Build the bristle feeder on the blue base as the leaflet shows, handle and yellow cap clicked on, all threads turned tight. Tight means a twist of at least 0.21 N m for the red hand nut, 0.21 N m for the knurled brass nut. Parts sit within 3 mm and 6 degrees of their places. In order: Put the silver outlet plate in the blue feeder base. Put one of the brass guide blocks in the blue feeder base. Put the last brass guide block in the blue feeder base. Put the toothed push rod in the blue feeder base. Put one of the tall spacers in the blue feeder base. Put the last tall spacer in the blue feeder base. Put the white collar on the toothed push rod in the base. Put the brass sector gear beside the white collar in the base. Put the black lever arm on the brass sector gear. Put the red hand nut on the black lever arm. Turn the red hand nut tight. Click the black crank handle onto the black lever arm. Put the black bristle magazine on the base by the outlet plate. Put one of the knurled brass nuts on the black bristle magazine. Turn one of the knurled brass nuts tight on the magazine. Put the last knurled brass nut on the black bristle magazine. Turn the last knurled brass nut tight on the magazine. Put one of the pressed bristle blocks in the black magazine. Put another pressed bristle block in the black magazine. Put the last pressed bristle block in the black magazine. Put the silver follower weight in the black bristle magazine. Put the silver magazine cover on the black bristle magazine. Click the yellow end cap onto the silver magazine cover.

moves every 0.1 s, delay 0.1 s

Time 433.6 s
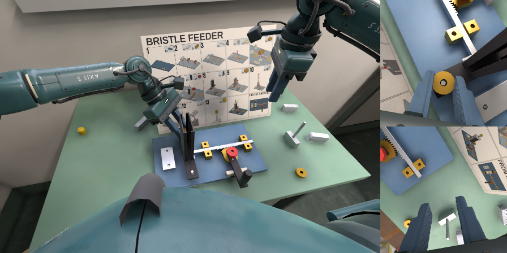C550 R552572335499600499513501599032e613541296 L494602328549582471448501414033e413544294 E488550

L500500500500502500500
L500499501500498500500
L501500501500485500500
L500500502500472500500e475489489
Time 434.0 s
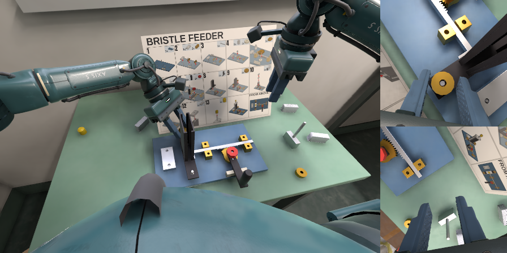C550 R552572335499600499513501599032e613541296 L494602328549582471448501414035e412544293 E488550

L499500501500465500500
L500499502500464500500
L501500501500464500500
L500499501499466500465
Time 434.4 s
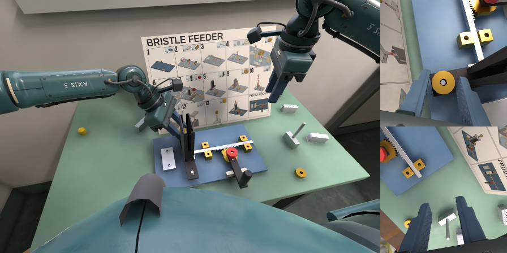C550 R552573335499600499513501599032e613541296 L494603329556583494488501401035e404539289 E488550

L500499500499478499500
hold
hold
L500501500500502501500
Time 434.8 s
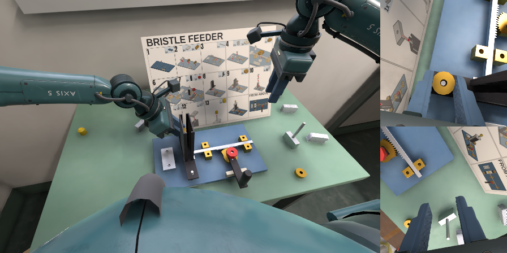C550 R552573335499600499513501599032e613541296 L494603329556582513521501402026e402531288 E488550

L500501500500514501500
L500501499500528500500
L500501499500535499500
L500501498501536500500
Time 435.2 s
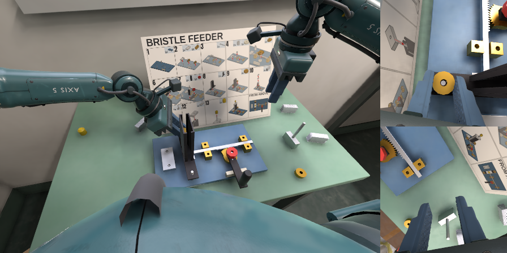C550 R552573335499600499513501599032e613541296 L494603329556583501501500400026e402537288 E488550

L500501498501537500500
L500501498501535499510
L500501498501522499500
hold
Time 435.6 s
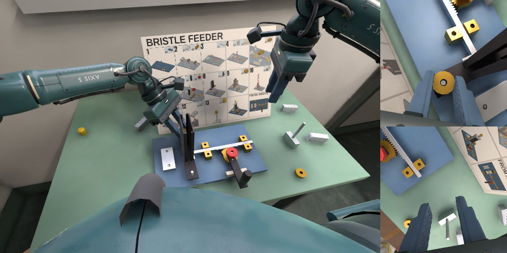C550 R552573335499600499513501599032e613541296 L494603328549582471448500415033e413545293 E488550

hold
L500500501500498500500
L501500502500486500500e489494496
L501500502500472501500
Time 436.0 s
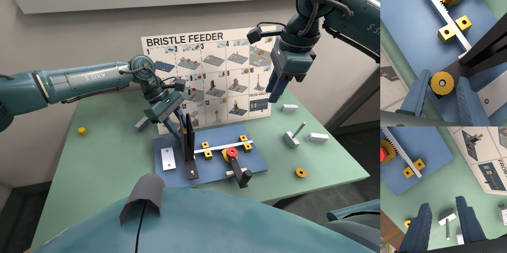C550 R552573335499600499513501599032e613541296 L494603328549582470447501415035e413545294 E488550

L500499501500465500500
L500499501500464500500
L500499502500464500500
L500500501499466500465e494467495
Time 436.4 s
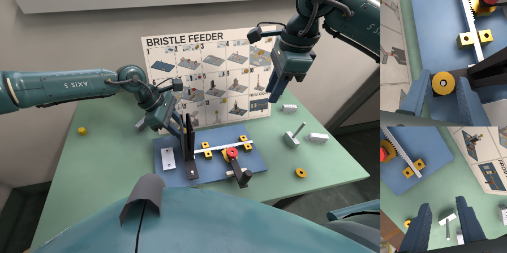C550 R552573335499600499513501599032e613541296 L494603329556583498495501400035e403537289 E488550

L500500500499478499500
hold
L500499500500498500500
L500500500500502500500
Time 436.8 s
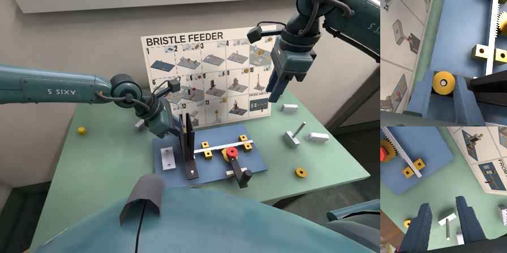C550 R552573335499600499513501599032e613541296 L494603329555582513521501402026e403530288 E488550

L500500500500514500500
L500500499500528500500
L500500499500535500500
L500500498500536500500
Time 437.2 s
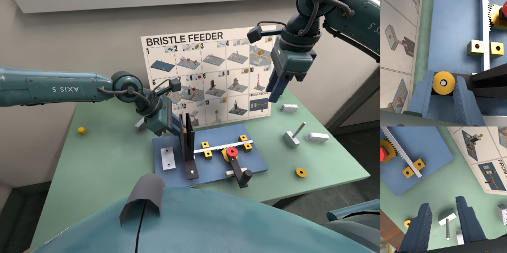C550 R552573335499600499513501599032e613541296 L494603329556583501501501400026e403536289 E488550

L500500498501536500500
L500500498501534500510
L500500499501522499509
hold
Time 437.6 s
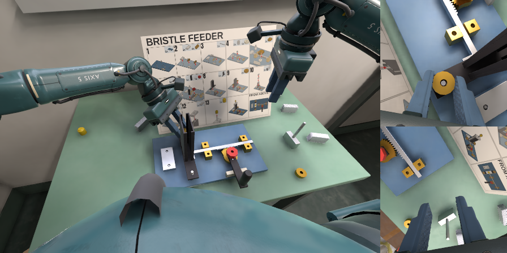C550 R552573335499600499513501599032e613541296 L494603328550582473452500412029e412543293 E488550

L499501500500501500500
L500500500500498501500
L500500501500485501500
L500500502500472500500e476489490
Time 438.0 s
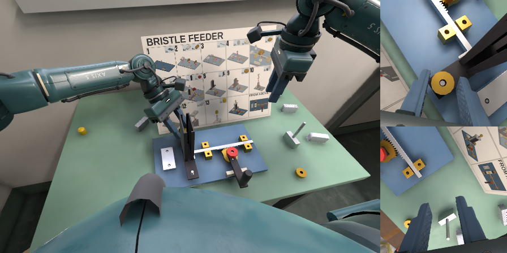C550 R552573335499600499513501599032e613541296 L494603328548582470446501416035e414544294 E488550

L499500501500465500500
L500499501500464500500
L501499501500463500500
L500500502500466500465
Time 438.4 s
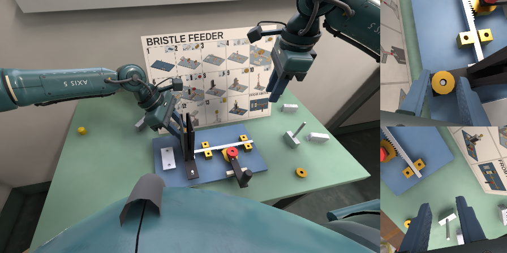C550 R552572335499600499513501599032e613541296 L494603329556583494488501401035e404538289 E488550

L500500501499478499500
hold
hold
L500500500500502500500
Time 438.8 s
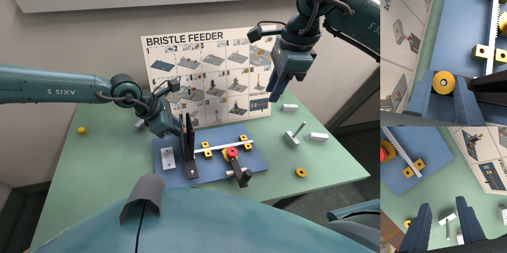C550 R552572335499600499513501599032e613541296 L494603329555582513521501402027e402530288 E488550

L500500500500514501500
L500500499500528500500
L500500499500535500500
L500500498500537499500
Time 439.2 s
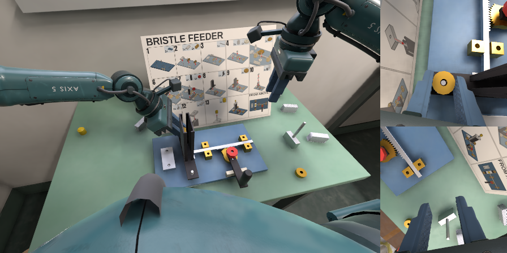C550 R552572335499600499513501599032e613541296 L494603329556583502502501400027e403536289 E488550

L500500498501537500500
L500500498501534500500
L500500499501522499500
L500500499
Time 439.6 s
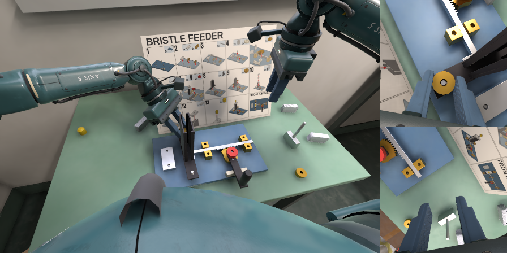C550 R552572335499600499513501599032e613541296 L494603328550582473452500412027e412543293 E488550

hold
hold
L500500499500500500510
L500500499500500500508
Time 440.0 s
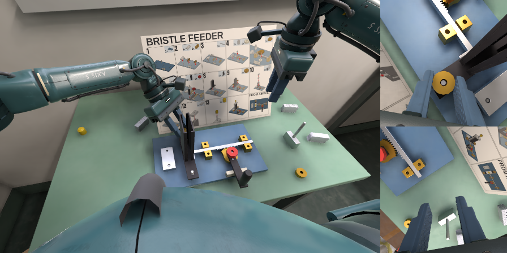C550 R552572335499600499513501599032e613541296 L494603328548582469445501416027e414544294 E488550

hold
hold
L500500501501492500500e492493497
L501500501500478500500
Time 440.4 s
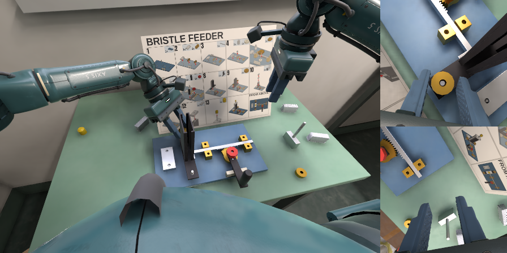C550 R552572335499600499513501599032e613541296 L494603328548582470446501416035e414544294 E488550

L500500501500467500500
L500501501500464500500
L500499502500464500500
L500499502499464500500
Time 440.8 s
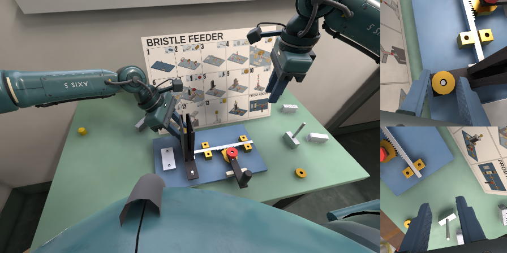C550 R552573335499600499513501599032e613541296 L494603329556583494488501401035e405540290 E488550

L500499501499471500465
L500500500499485499500
L500500500
hold
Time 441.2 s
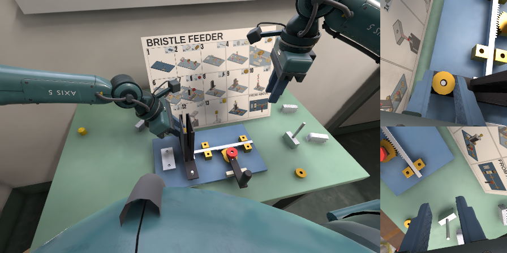C550 R552573335499600499513501599032e613541296 L494603329556582513521501402027e402531288 E488550

L500500500500508501500
L500501499500521501500
L500500499500532500500
L500500499500536499500
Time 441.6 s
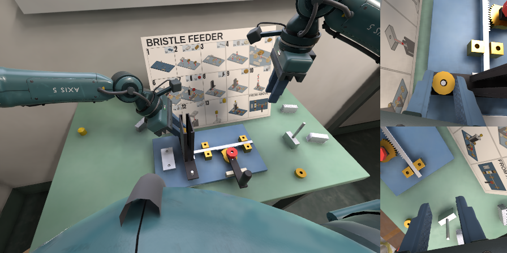C550 R552573335499600499513501599032e613541296 L494603329556583502502501400027e402534288 E488550

L500501498501537499500
L500501498501536500500
L500501498501529500510
L500501499501515500508
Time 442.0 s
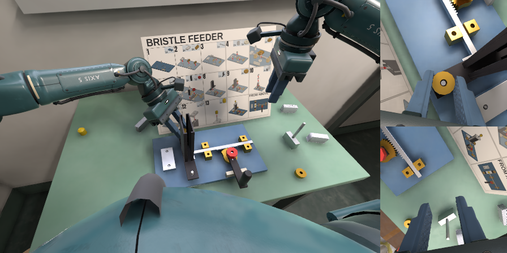C550 R552573335499600499513501599032e613541296 L494603328550582473452500412027e410543292 E488550

hold
hold
L500500501500492500500e492494497
L500500501500478500500
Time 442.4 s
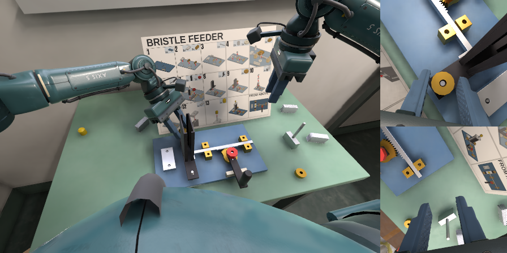C550 R552573335499600499513501599032e613541296 L494603328548582470446501416035e414545294 E488550

L500499501500467500500
L500499501499464500500
L500499502499464500500
L500500502500463500500
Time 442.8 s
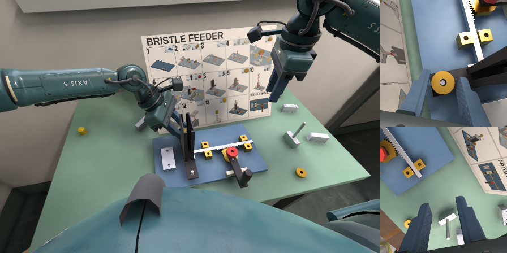C550 R552572335499600499513501599032e613541296 L494603329556583494488501401035e405539290 E488550

L500500501500471500465
L500499500499485499500
hold
L500500500e500498500
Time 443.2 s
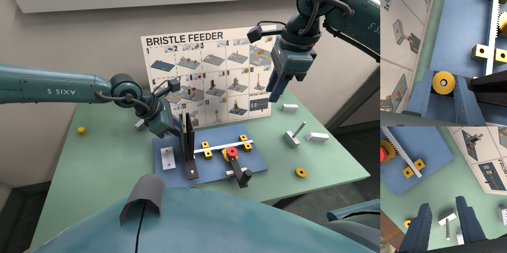C550 R552572335499600499513501599032e613541296 L494603329555582513521501402027e402530288 E488550

L500500500500508500500e501504501
L500500499500522501500
L500500499501532500500
L500500499501536500500
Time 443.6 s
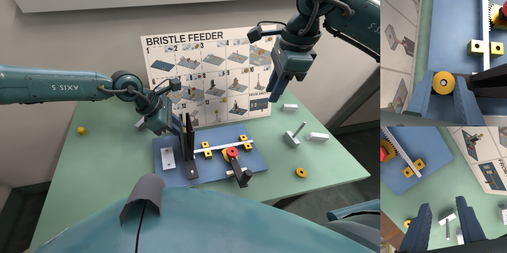C550 R552572335499600499513501599032e613541296 L494603329556583501501501400027e403533288 E488550

L500500498501537499500
L500501498501536500500
L500501498501528499510
L500500499500515500508
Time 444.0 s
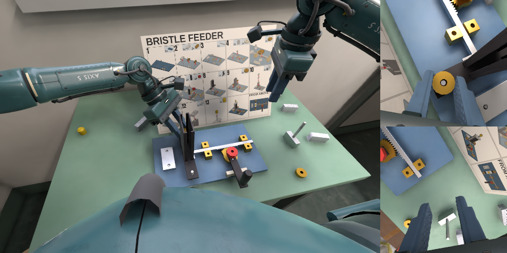C550 R552572335499600499513501599032e613541296 L494603328550582473452500412027e410542292 E488550

hold
L500500500501500500500
L500501501501492500500
L500501501500478500500
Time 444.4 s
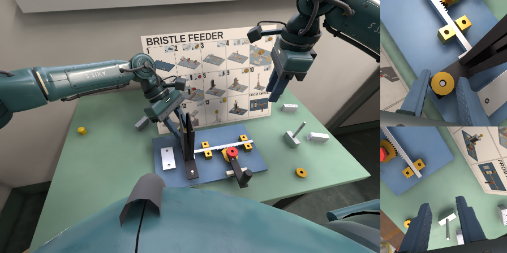C550 R552572335499600499513501599032e613541296 L494603328548582470446501416035e414543294 E488550

L500500502500467500500
L500499501500464500500e475481489
L500499502500464500500
L500500502500463500500
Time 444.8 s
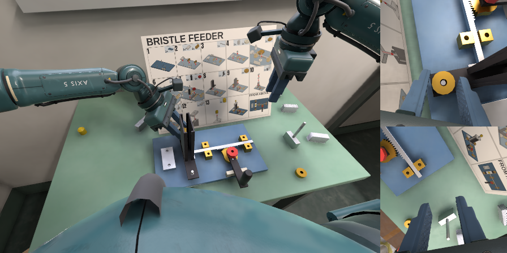C550 R552572335499600499513501599032e613541296 L494603329556583494488501401035e405539290 E488550

L500500501499471499465
L500499500499485499500
hold
hold
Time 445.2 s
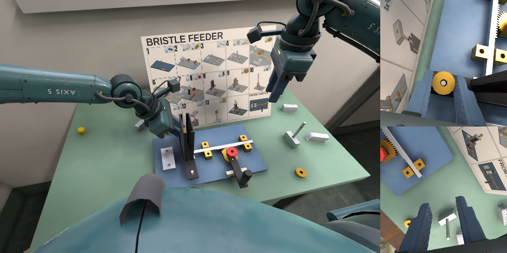C550 R552573335499600499513501599032e613541296 L494603329556582513521501402027e403530288 E488550

L500500500500508501500
L500500499500522501500
L500500499500532500500
L500500499500536499500
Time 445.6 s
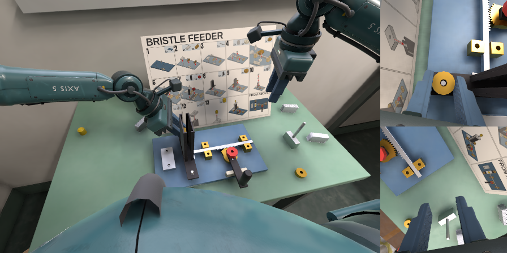C550 R552573335499600499513501599032e613541296 L494603329556583501501501400027e403533288 E488550

L500500498501536499500
L500501498501536500500
L500501498501529500510
L500500499501515500508
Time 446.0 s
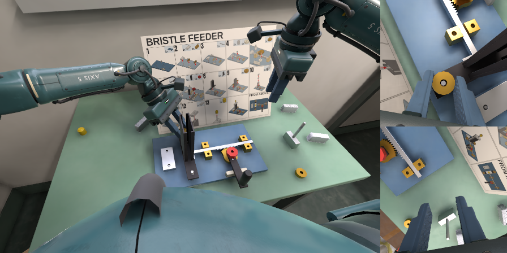C550 R552573335499600499513501599032e613541296 L494603328550582473452500412027e410543292 E488550

hold
L500500500500500500500
L500501501500492500500e494495498
L500501501500478500500
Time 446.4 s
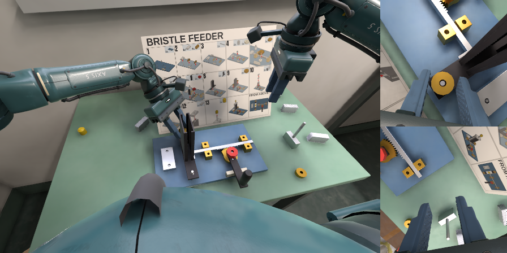C550 R552573335499600499513501599032e613541296 L494603328548582470446501416035e414544294 E488550

L500500501500467500500
L500500501500464500500
L500499502500464500500
L500499502500464500500e490468493
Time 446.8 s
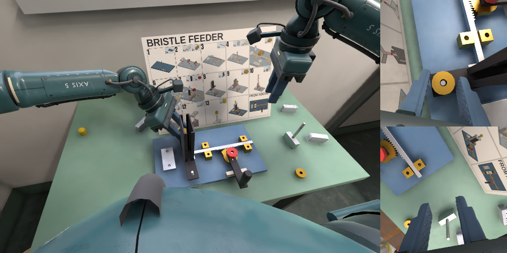C550 R552573335499600499513501599032e613541296 L494604329556583494488501401035e405540290 E488550

L500499501499471499465
L500499500499485499500
hold
hold
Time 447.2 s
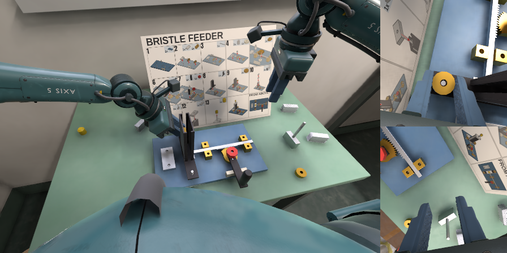C550 R552572335499600499513501599032e613541296 L494603329556582513521501402027e403529288 E488550

L500500500500507500500
L500500499500518500500
L500500499500527500500
L500500499501530500500
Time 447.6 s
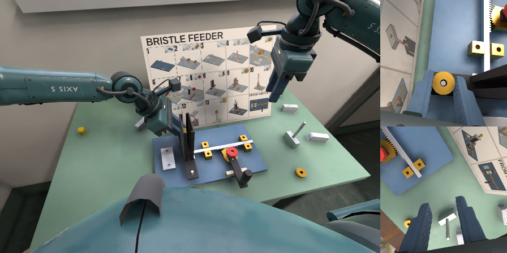C550 R552572335499600499513501599032e613541296 L494603329557582503505501400027e402533288 E488550

L500500499501531500500
L500501499501531500500
L500501499501528500500
L500501499501522500500
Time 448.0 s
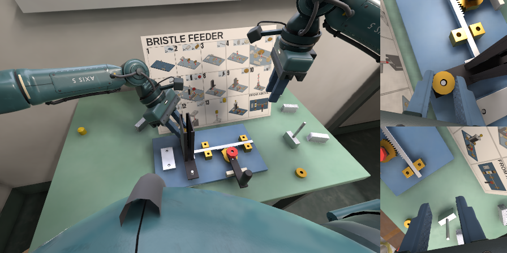C550 R552572335499600499513501599032e613541296 L494603328553582478461501408026e408542291 E488550

L500501499501515500500
hold
hold
L500500499500500500500
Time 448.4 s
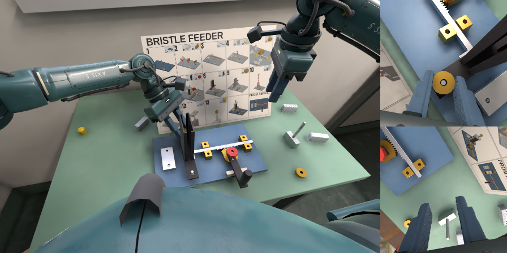C550 R552572335499600499513501599032e613541296 L494603328548582470445501416026e414544294 E488550

hold
hold
L500500499500500500510
L500500499500500500509
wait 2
L500500501500492500500
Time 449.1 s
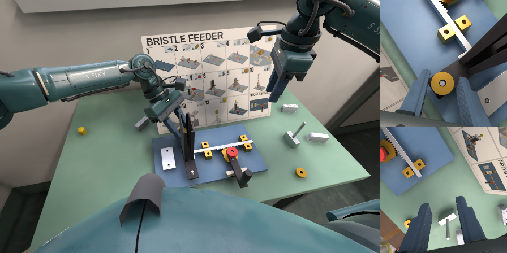C550 R552572335499600499513501599032e613541296 L494603328548582469445501416035e414544294 E488550

L501500501500478500500e482491493
L500500502500467500500
L500500502500464500500
L500500501500464500500
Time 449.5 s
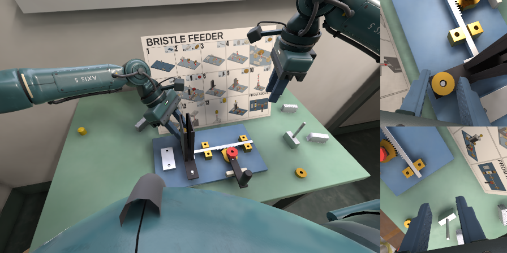C550 R552573335499600499513501599032e613541296 L494603328554583483469501405035e408541291 E488550

L500500501500464500500
L500499501499471499465
L500499501499485499500e502480499
hold
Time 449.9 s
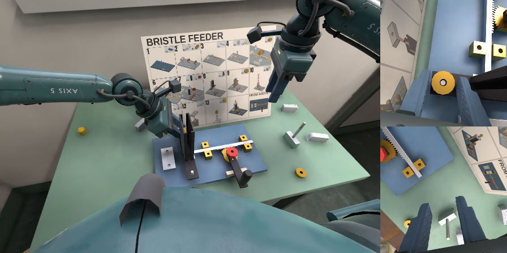C550 R552573335499600499513501599032e613541296 L494603329556582511517501401034e403531288 E488550

hold
hold
hold
L500500500500504500500
L500500500500511500500
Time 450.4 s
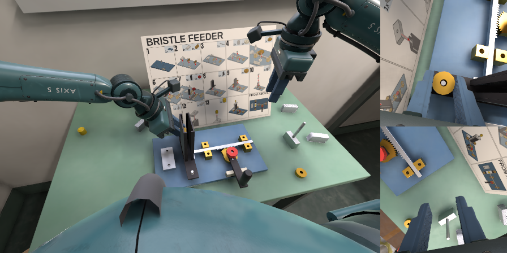C550 R552572335499600499513501599032e613541296 L494603329556582513521501402026e403528288 E488550

L500500499500516500500
L500500499500518500500
L500500499501519500500
L500500499501519500500
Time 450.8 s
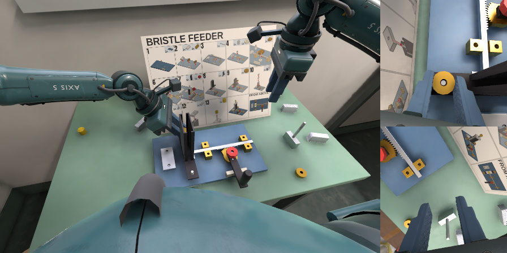C550 R552572335499600499513501599032e613541296 L494603329557582501501501400026e403535289 E488550

L501500499500514500500
L501500499500507500500
hold
hold
